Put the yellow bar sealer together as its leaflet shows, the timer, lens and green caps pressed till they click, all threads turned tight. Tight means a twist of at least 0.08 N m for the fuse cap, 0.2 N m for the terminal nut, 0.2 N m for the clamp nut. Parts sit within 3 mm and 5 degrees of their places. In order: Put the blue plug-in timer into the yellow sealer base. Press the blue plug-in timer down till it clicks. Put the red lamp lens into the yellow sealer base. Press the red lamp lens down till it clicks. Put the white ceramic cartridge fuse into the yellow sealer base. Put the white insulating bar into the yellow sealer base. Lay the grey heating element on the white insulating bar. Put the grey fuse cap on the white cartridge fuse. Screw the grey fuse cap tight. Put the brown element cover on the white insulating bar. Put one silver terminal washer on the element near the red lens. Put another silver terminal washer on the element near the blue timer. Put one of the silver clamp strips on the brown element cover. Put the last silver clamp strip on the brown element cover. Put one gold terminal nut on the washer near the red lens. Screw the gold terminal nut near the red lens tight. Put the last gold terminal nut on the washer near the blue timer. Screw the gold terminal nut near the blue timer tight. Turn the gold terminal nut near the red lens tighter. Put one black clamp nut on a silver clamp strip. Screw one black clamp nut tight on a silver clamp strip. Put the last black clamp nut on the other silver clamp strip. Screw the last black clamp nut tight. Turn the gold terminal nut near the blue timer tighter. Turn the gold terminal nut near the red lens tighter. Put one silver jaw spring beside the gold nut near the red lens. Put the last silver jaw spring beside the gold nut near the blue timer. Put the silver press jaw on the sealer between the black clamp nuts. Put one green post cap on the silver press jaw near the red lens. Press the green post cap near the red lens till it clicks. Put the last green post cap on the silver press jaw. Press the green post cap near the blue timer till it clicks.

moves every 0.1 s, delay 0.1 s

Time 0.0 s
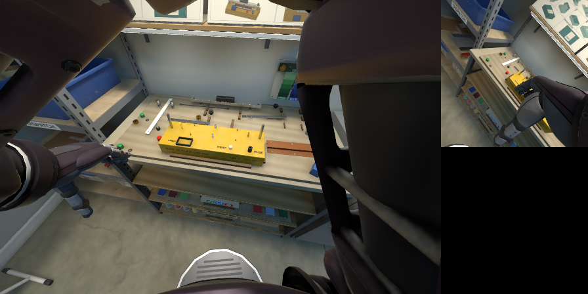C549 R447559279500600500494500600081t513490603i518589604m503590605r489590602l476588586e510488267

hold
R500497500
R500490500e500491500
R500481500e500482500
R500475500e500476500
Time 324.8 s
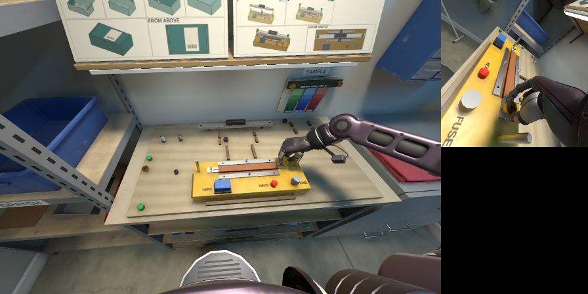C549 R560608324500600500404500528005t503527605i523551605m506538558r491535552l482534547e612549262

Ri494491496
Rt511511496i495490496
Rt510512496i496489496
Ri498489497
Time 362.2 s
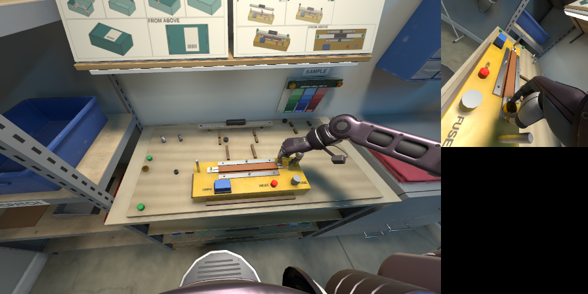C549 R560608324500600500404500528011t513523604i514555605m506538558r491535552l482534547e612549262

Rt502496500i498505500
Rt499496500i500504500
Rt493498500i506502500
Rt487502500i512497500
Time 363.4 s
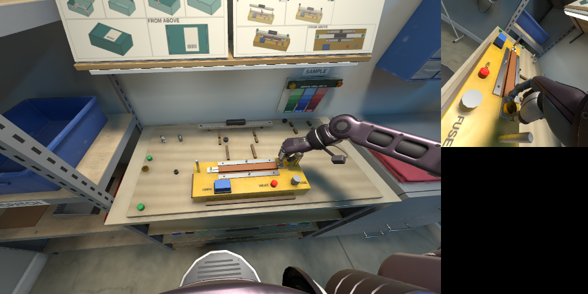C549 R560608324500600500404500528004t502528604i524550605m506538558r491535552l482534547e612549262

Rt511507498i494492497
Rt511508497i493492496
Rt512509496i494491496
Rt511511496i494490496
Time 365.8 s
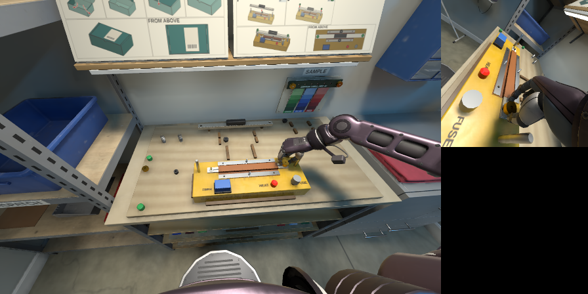C549 R560608324500600500404500528010t508524604i517554606m506538558r491535552l482534547e612549262

hold
Rt504500499i497501500
Rt502497500i498503500
Rt501496500i498505500
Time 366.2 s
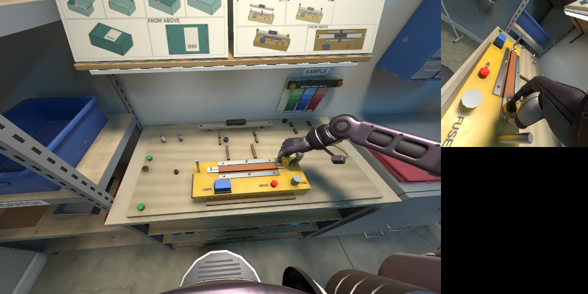C549 R560608324500600500404500528013t514522604i512556606m506538558r491535552l482534547e612549262

Rt498497500i502503500
Rt492499500i508501500
Rt486503500i513497500
Rt485506500i513494500
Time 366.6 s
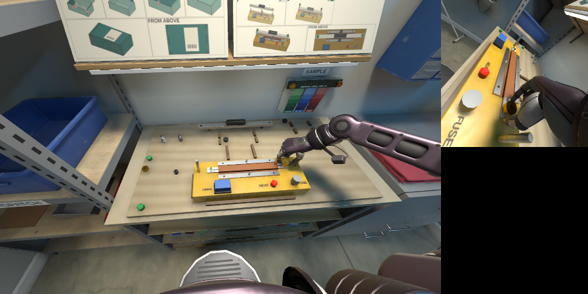C549 R560608324500600500404500528016t507520604i519558606m506538558r491535552l482534547e612549262

Rt492508500i508493500
Rt500510500i500491499
Rt508512499i495488497
Rt509512498i493488496
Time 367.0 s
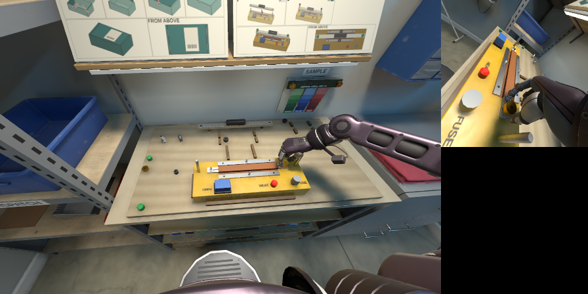C549 R560608324500600500404500528003t500528604i526550605m506538558r491535552l482534547e612549262

Rt510507499i495491497
Ri494492497
Rt510507498
Rt511507497i493492496
Rt512508497i494491496
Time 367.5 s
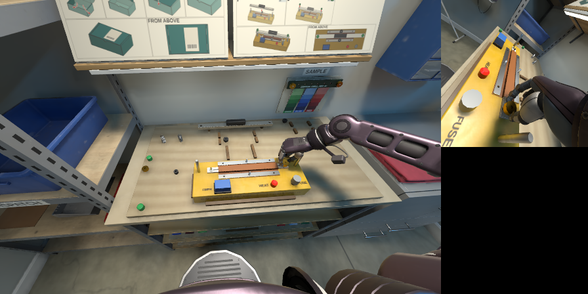C549 R560608324500600500404500528005t503527604i523551606m506538558r491535552l482534547e612549262

Rt512509497i494491496
Rt511511497i495490497
hold
Rt508513496
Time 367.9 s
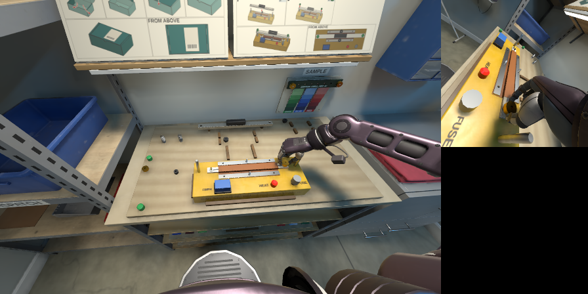C549 R560608324500600500404500528011t511523604i516555606m506538558r491535552l482534547e612549262

Rt503498500i497502500
Rt502495500i498504500
Rt500495499i499504499
Rt494497499i505502499
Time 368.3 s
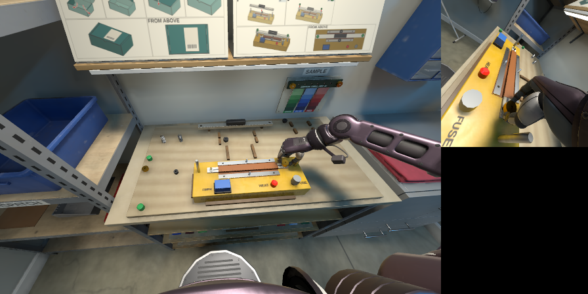C549 R560608324500600500404500528015t514521604i512557606m506538558r491535552l482534547e612549262

Rt488502500i511499500
R499500500t485506500i514495500
Rt489508500i511493500
Rt497509500i504492499
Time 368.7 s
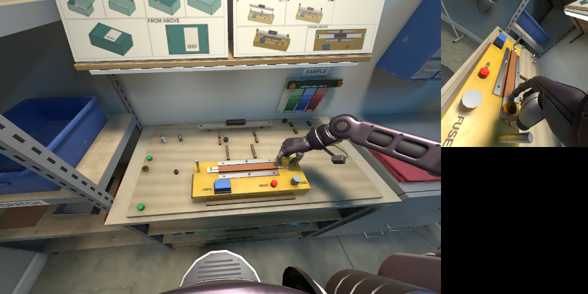C549 R560608324500600500404500528013t502522604i525556605m506538558r491535552l482534547e612549263

Rt505511499i496489498
Rt509512499i493488497
Rt510507499i494491497
Ri494492497
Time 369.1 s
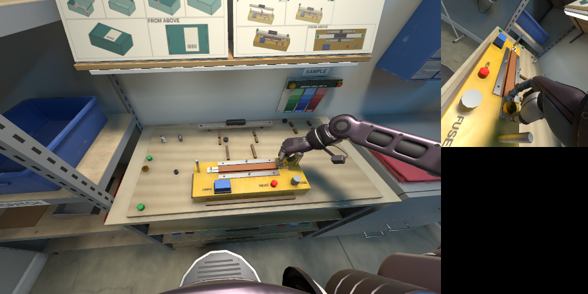C549 R560608324500600500404500528003t501528604i525550605m506538558r491535552l482534547e612549263

Rt510507499i494492497
Rt511507498i494492497
Rt511508497i494491496
Rt512509497i494491496
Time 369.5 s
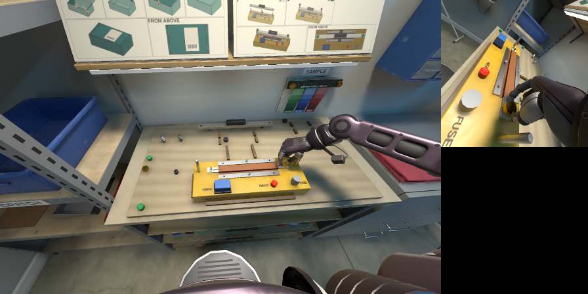C549 R560608324500600500404500528007t504526604i522552606m506538558r491535552l482534547e612549263

Ri494490496
Rt510512496i495489496
hold
Rt504500499i498501500
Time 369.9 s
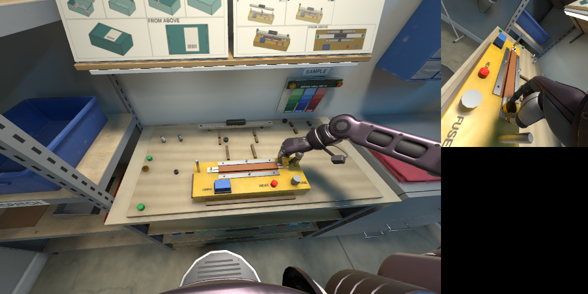C549 R560608324500600500404500528011t512523604i514554605m506538558r491535552l482534547e612549263

Rt502497500i499504500
Rt501496500i499505500
Rt497497500i503503500
Rt490500500i509500500
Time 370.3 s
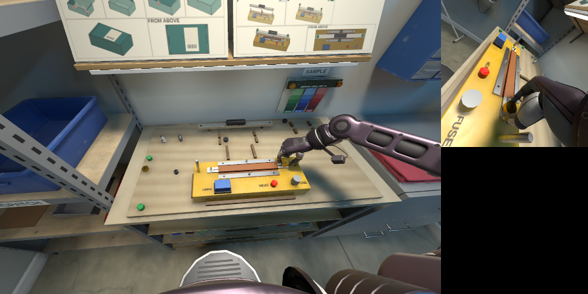C549 R560608324500600500404500528016t514520604i512558605m506538558r491535552l482534547e612549263

Rt486504500i514496500
Rt486507500i513493500
Rt493508500i506492500
Rt502510499i499490498
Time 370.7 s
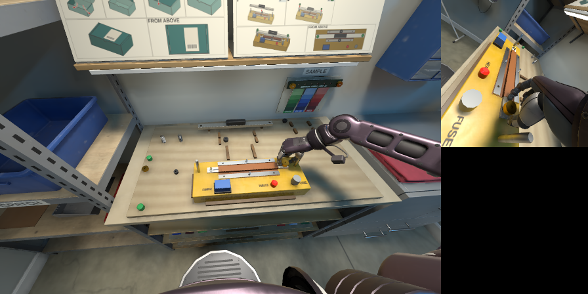C549 R560608324500600500404500528011t500523604i527554606m506538558r491535552l482534547e612549263

Rt508512499i493488497
Rt511508499
hold
Rt510507499i495492497
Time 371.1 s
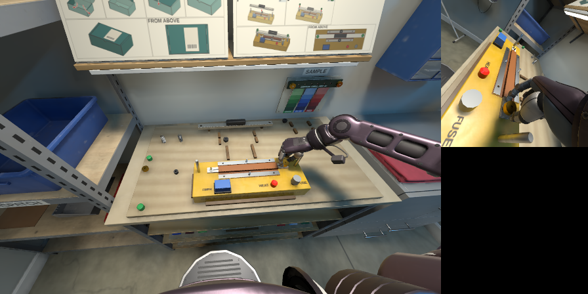C549 R560608324500600500404500528004t502528604i525550606m506538558r491535552l482534547e612549263

Rt510507498i494492496
Rt510508497i493491496
Rt511509497i493491496
Rt511510496i494490496
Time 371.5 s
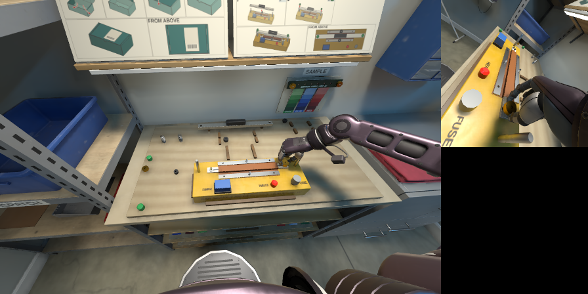C549 R560608324500600500404500528008t505525604i520553606m506538558r491535552l482534547e612549263

Rt511511496
Ri497489496
Rt504500500i497500500
Rt503498500i498503500
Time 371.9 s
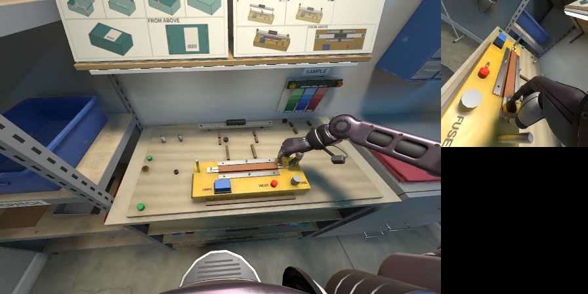C549 R560608324500600500404500528011t513523604i513555605m506538558r491535552l482534547e612549263

Rt502496500i499505500
Rt499497500i501504500
Rt493498500i507502500
Rt487502500i512497500
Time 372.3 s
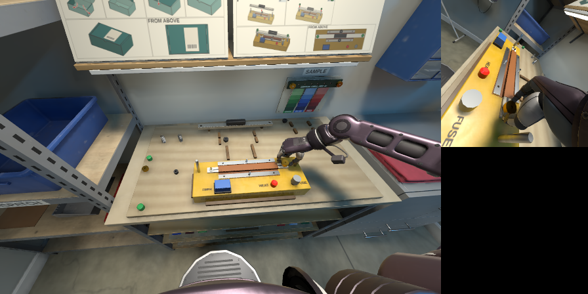C549 R560608324500600500404500528017t514519604i513559605m506538558r491535552l482534547e612549263

Rt485506500i514494500
Rt490508500i509492500
Rt498510500i501491499
Rt506512499i495489497
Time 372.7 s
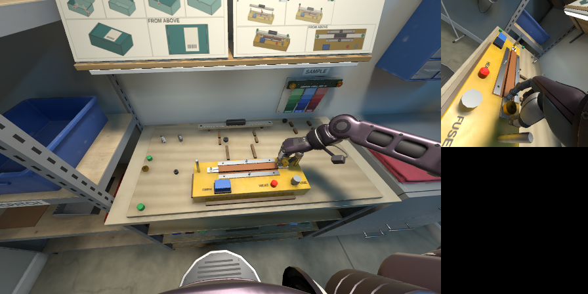C549 R560608324500600500404500528008t499525604i527553606m506538558r491535552l482534547e612549263

Rt509512498i493488496
Rt510507499i494491497
hold
Rt510507499i494492497
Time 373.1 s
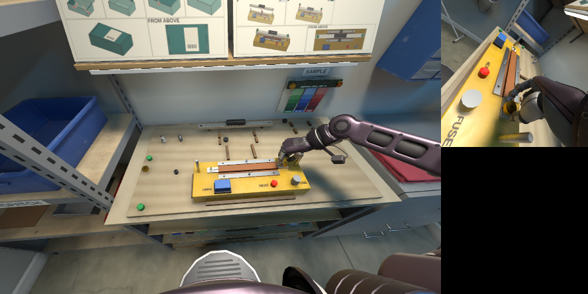C549 R560608324500600500404500528004t502528604i524550605m506538558r491535552l482534547e612549263

Rt511507498
Rt512508497i494491496
Ri494491496
Rt511511496i494490496
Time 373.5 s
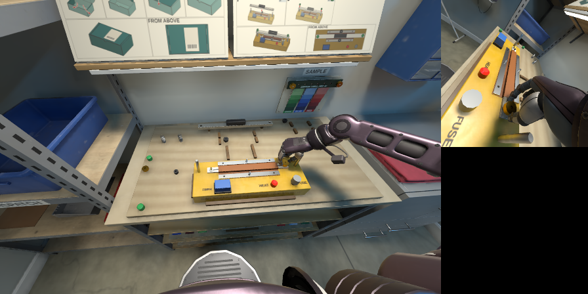C549 R560608324500600500404500528008t506525604i520553606m506538558r491535552l482534547e612549263

Rt510512496
hold
Rt504499500i498501500
Rt502496500i498504500
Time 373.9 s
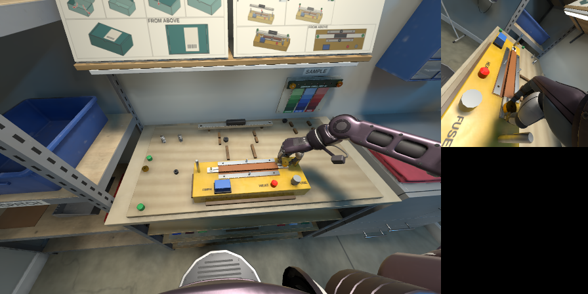C549 R560608324500600500404500528011t513523604i514555605m506538558r491535552l482534547e612549263

Rt500496500i498505500
R499500499t495497500i503503500
Rt489501500i510500500
Rt485505500i514495500
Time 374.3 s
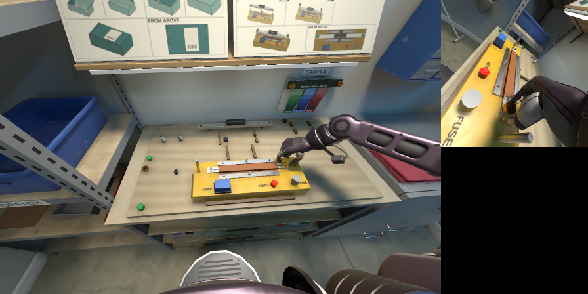C549 R560608324500600500404500528017t512519604i514559605m506538558r491535552l482534547e612549263

Rt487507500i513493500
Rt495508499i505492499
Rt504511499i498490498
Rt509512499i493488497
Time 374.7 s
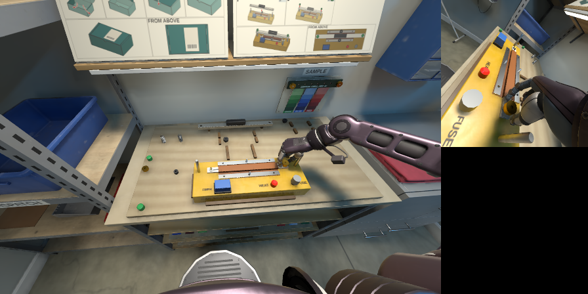C549 R560608324500600500404500528006t499526604i527552605m506538558r491535552l482534547e612549263

Rt511508499
hold
Ri494492497
Rt510507498
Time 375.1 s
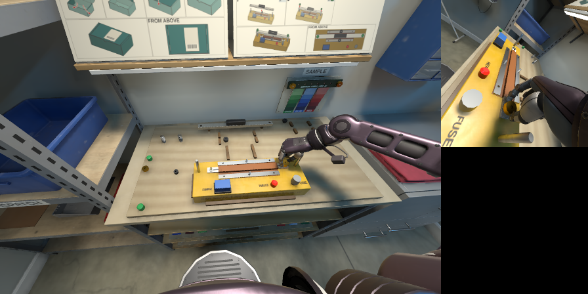C549 R560608324500600500404500528004t502528604i525550605m506538558r491535552l482534547e612549262

Rt511508497i493492496
Rt512509497i494491496
Rt512510497i494490496
Ri495489496
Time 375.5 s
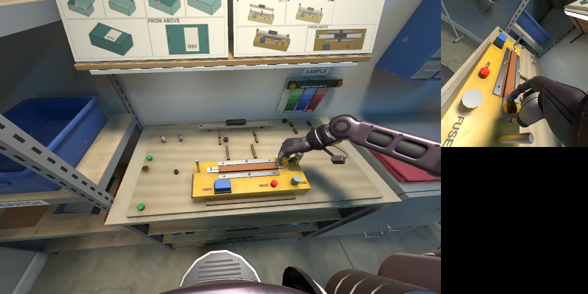C549 R560608324500600500404500528009t507524604i519554606m506538558r491535552l482534547e612550263

Rt509512496
Rt504500500i497501500
Rt503497499i499503500
Rt501496500i499505500
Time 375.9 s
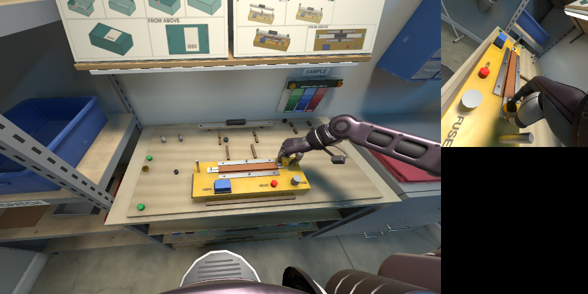C549 R560608324500600500404500528012t514522605i513556606m506538558r491535552l482534547e612550263

Rt498497500i502503500
Rt492499500i508501500
Rt486503500i513497500
Rt485506500i513494500
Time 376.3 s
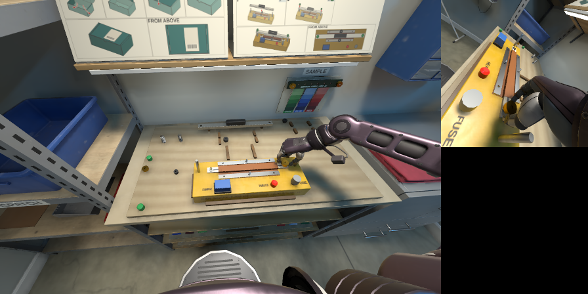C549 R560608324500600500404500528017t510519604i517559606m506538558r491535552l482534547e612549263

Rt492508499i508493499
Rt500510499i500490498
Rt507512498i494488497
Rt509512499i493488497
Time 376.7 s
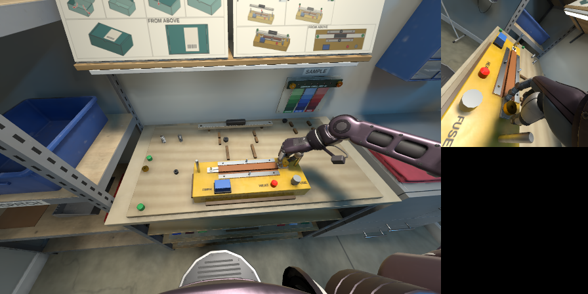C549 R560608324500600500404500528004t500528604i526550605m506538558r491535552l482534547e612549263

Rt510507500i494491498
Rt510507499i495492497
Rt510507498i494492496
Rt511508497i494492496
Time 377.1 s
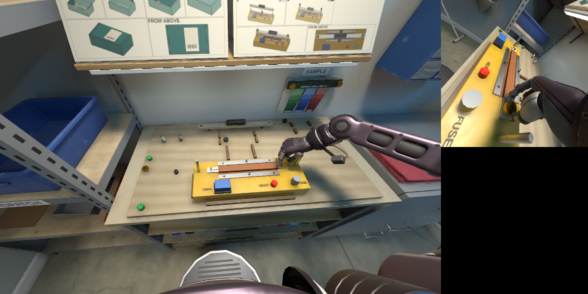C549 R560608324500600500404500528004t502527604i524550605m506538558r491535552l482534547e612549263

Rt512508497i494491496
Rt512509497i494491496
Rt511511497i494490497
Rt510512497
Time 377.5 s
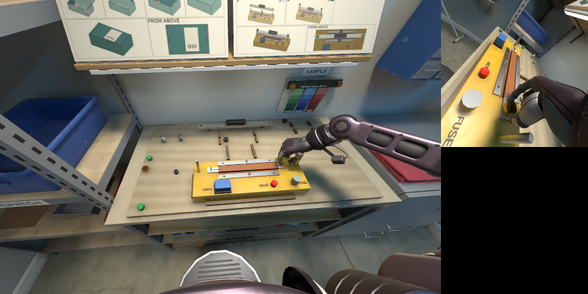C549 R560608324500600500404500528010t508524604i518554605m506538558r491535552l482534547e612550263

hold
Rt503509497i500491497
Rt501501499i499499499
Rt501495500i499505500
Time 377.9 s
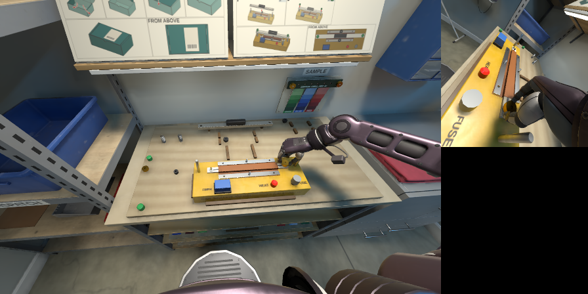C549 R560608324500600500404500528011t514523604i513555605m506538558r491535552l482534547e612550263

Rt501496500
hold
Rt499498500
Ri501500500
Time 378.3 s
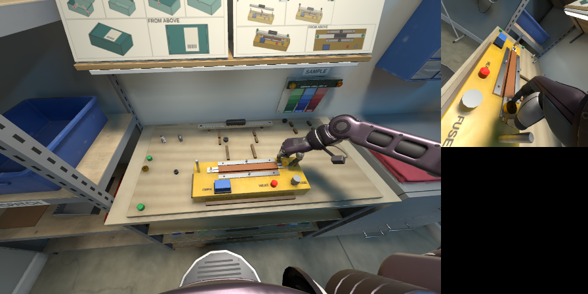C549 R560608324500600500404500528017t514519604i512559606m506538558r491535552l482534547e612550263

Rt500501500i500499500
Rt499500500i500501500m500500502r500500501
Ri500501500m499499504r500500502l500500501
Rm499500502
Rt499504500i500494500m500499503r500499503l500499502
hold
Rt499504500i500494500
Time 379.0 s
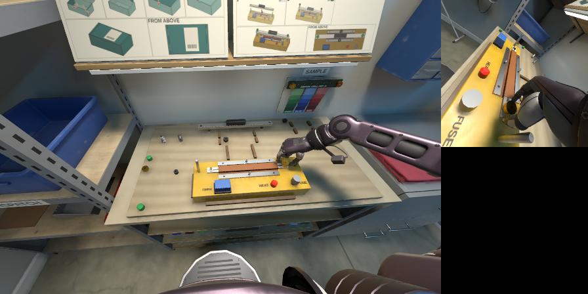C549 R560608324500600500404500528015t513520604i513558606m505537562r491534555l482533549e612549263

Rt500504500i501495500
Rt500503499i501494498m500500499
Rt501508498i502490497m500500498r500500498l500501499
Rt501510497i502488496m500500497l501500498
Rr500500497
Rm500500497l501500498
Rm500500497r500500498l501500498
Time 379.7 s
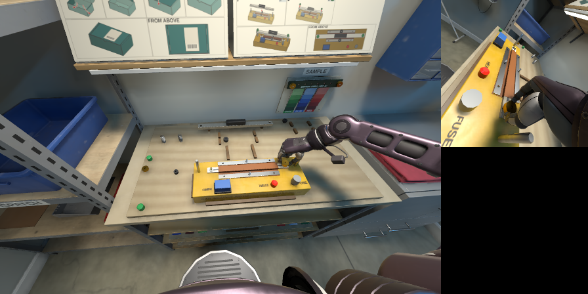C549 R560608324500600500404500528010t513523604i513555605m506536559r492534553l483533548e612549262

Rr500500498
Rm500500497r500500498l500500498
hold
Rm500500497r500500498l500500498
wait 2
Rm500501499r500501498l500501499
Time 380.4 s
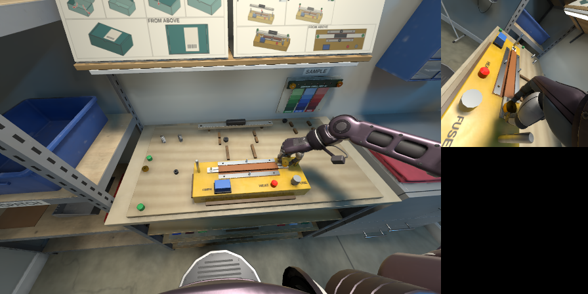C549 R560608324500600500404500528011t513523604i513555605m506537554r492534549l482533544e612549262

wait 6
Rt501506498i501494498m500500501r500500501l500500501
Rt500496500i500504500m500500502r500500502
Rt499495500i501505500l500499502
Rt494497500i506503500m500500502r500499502
Rt489501500i511499500m500500502r500499502l501500502
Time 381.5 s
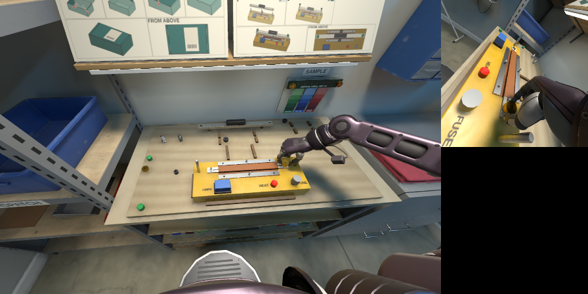C549 R560608324500600500404500528016t513519604i514558605m506537555r492534550l482533545e612549262

Rt486506500i513494500m500500502
Rt489507500i509493500m500500502
Rt497509500i502492499r500500501l500500501
Rt505511499i496489498
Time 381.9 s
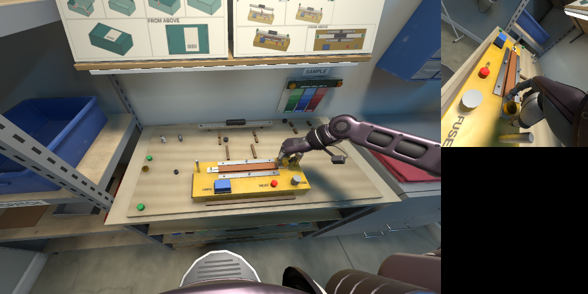C549 R560608324500600500404500528009t498524604i527553606m506537557r492533552l483534546e612549263

Rt510512499i493488497m500500501r500500501
Rt510507500i494491498
Rt510506499r500500501l500500501
Rt510507499i494492497
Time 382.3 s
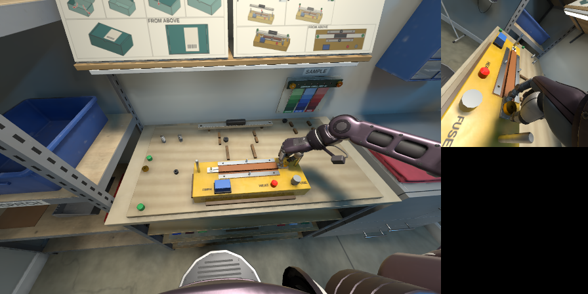C549 R560608324500600500404500528003t501528604i525550606m506537559r492533553l482533547e612549263

Rt511507498i494492496
Rt511508497i494491496
Rt511509497i494491496
Rt511510496i494490496
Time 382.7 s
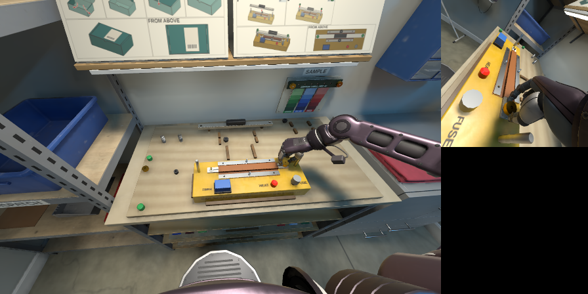C549 R560608324500600500404500528008t506525604i520553606m506537559r492533553l482533548e612550263

Rt510511496i495489496
Rt509512496m500500501
Rt504499500i498501500
Rt502496500i499504500
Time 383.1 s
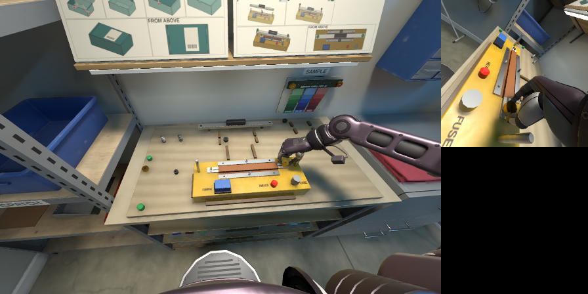C549 R560608324500600500404500528011t513523604i513555606m506537559r492533553l482533548e612549263

Rt501495500i499505500
Rt497497500i503503500
Rt490500500i509500500
Rt485504500i514496500
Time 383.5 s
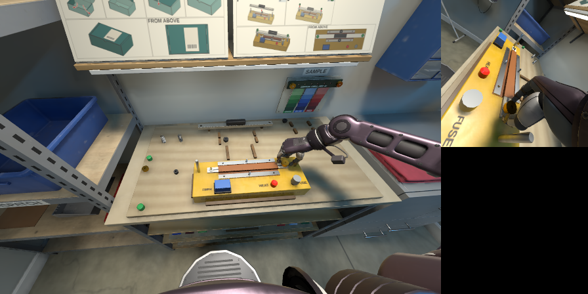C549 R560608324500600500404500528017t513519604i514559606m506537560r492533553l482533548e612549263

Rt486507500i513493500
Rt493508500i506492500
Rt502510499i498490498
Rt508512499i493488497
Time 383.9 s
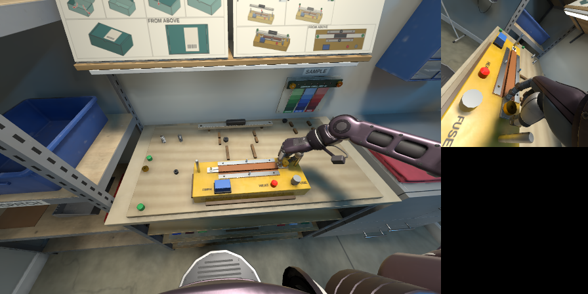C549 R560608324500600500404500528007t499525604i528552606m506537560r492533553l482533548e612549263

Rt511508499
hold
Rt510507499i495492497
Rt510507498i494491496
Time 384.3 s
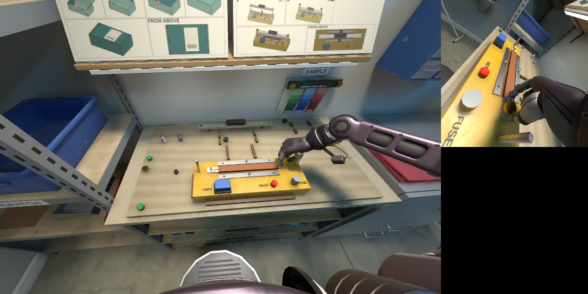C549 R560608324500600500404500528004t503527604i525550606m506537560r492533553l482533548e612549262

Rt510507498i493491496
Rt511508497i493491496
Rt512509497i494490496
Ri495490496
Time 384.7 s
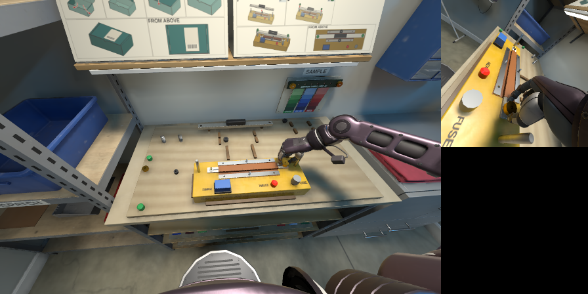C549 R560608324500600500404500528009t507524604i518553606m506537560r492533553l482533548e612550263

Rt510512496
Rt505512497
Rt503507498i499493498
Rt502499499i498501499
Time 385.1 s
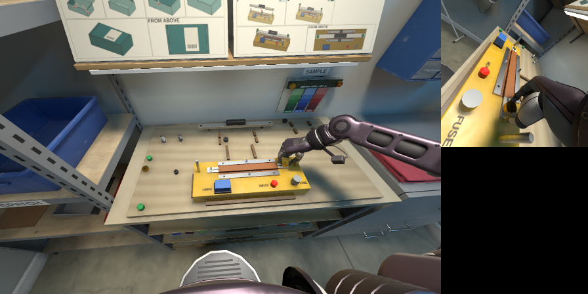C549 R560608324500600500404500528011t512523604i514555606m506537560r492533553l482533548e612550263

Rt503495500i498505500
hold
Rt501497500i500503500
Rt499498500i501501500
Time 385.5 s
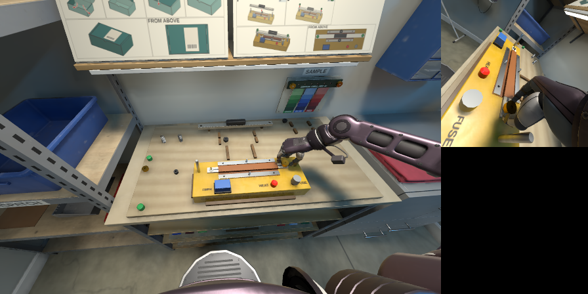C549 R560608324500600500404500528018t514518604i513559605m506537560r492533553l482533548e612549263

hold
Rt500501500i499500500
Rt499500500i500501500m500499502r500500501l500500501
Rm499499503r500500502
Rt499499501i501502500l500500501
Rt499498501i500502500l500500501
hold
R499498500
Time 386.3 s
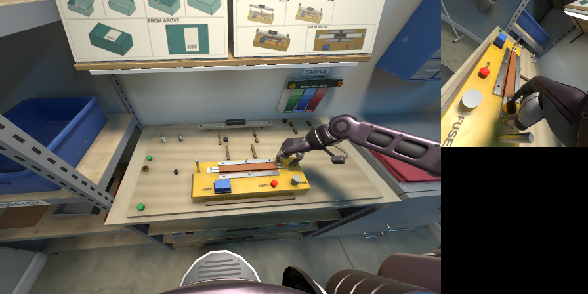C549 R560608324500600500404500528020t513517605i513562605m505536562r492533555l482533549e612549263

R499496500
R499493499
R499491499
R499488500
